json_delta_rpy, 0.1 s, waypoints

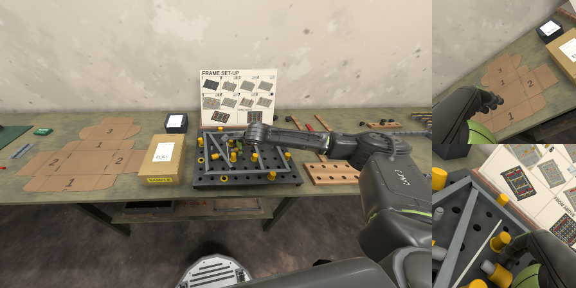R 549 -200 879, 3 0 -100, 100 -5 3, 35, tips 15 22 124, 24 72 125, 7 71 125, -10 41 65, -22 39 58. L 303 432 1178, 0 0 -100, -100 0 0, 96, tips 15 12 123, 21 -106 124, 4 -106 125, -13 -107 122, -28 -104 102. Base. Head -10 45. Camera 102 -13 1391, 70 -12 -71, -18 -98 0

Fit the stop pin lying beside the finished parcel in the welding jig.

{"right": {"position": {"x": -0.1, "y": -1.8, "z": 1.3}, "rotation": {"roll": 8.6, "pitch": 0.1, "yaw": -0.5}, "grip": 0.37, "thumb": {"thumb_x": 0.1, "thumb_y": 0.1, "thumb_z": 0.0}, "index": {"index_x": 0.0, "index_y": 0.7, "index_z": 0.1}, "middle": {"middle_x": 0.0, "middle_y": -0.2, "middle_z": 0.0}, "ring": {"ring_x": 0.0, "ring_y": 0.1, "ring_z": 1.5}, "little": {"little_x": 1.0, "little_y": 0.0, "little_z": 1.0}}, "left": {"position": {"x": -0.1, "y": 0.1, "z": 0.0}, "rotation": {"roll": 0.0, "pitch": 0.1, "yaw": 0.1}}, "base": {"forward": 0.2, "left": 0.7, "turn_left": 0.0}, "head": {"pan": 0.1, "tilt": 0.0}}
